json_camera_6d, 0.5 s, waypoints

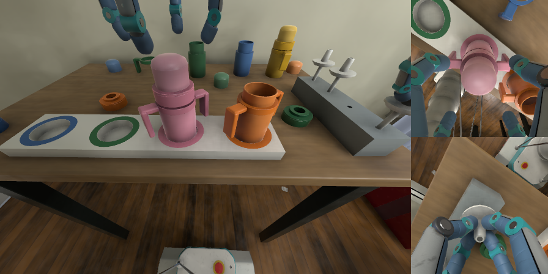R 299 -60 190, 0 71 71, -98 -16 15, 11, tips 0 -12 124, 13 0 124, 0 13 124, -13 0 124. L -48 -123 156, 0 70 71, 16 -70 70, 85, tips 0 49 123, 49 0 123, 0 -49 123, -49 0 123. Base. Camera 1001, 0 -71 -71
{"right": {"position": [0.299, -0.060, 0.190], "rotation": [-0.222, 0.690, -0.689, -0.975, -0.159, 0.155], "gripper": 0.011, "thumb": [0.000, -0.012, 0.124], "index": [0.013, 0.000, 0.124], "middle": [0.000, 0.013, 0.124], "ring": [-0.013, 0.000, 0.124]}, "left": {"position": [-0.048, -0.123, 0.156], "rotation": [-0.988, -0.111, 0.109, 0.155, -0.702, 0.696], "gripper": 0.085, "thumb": [0.000, 0.049, 0.123], "index": [0.049, 0.000, 0.123], "middle": [0.000, -0.049, 0.123], "ring": [-0.049, 0.000, 0.123]}, "base": [0.000, 0.000, 0.000]}

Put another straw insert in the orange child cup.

{"right": {"position": [0.298, -0.061, 0.190], "rotation": [-0.230, 0.684, -0.693, -0.973, -0.160, 0.165], "gripper": 0.000, "thumb": [0.000, 0.002, 0.115], "index": [-0.005, 0.000, 0.113], "middle": [0.000, -0.006, 0.112], "ring": [0.005, 0.000, 0.113]}, "left": {"position": [-0.048, -0.123, 0.156], "rotation": [-0.988, -0.107, 0.113, 0.155, -0.699, 0.698], "gripper": 0.087, "thumb": [0.000, 0.050, 0.123], "index": [0.049, 0.000, 0.123], "middle": [0.000, -0.050, 0.123], "ring": [-0.050, 0.000, 0.123]}, "base": [0.000, 0.000, 0.000]}
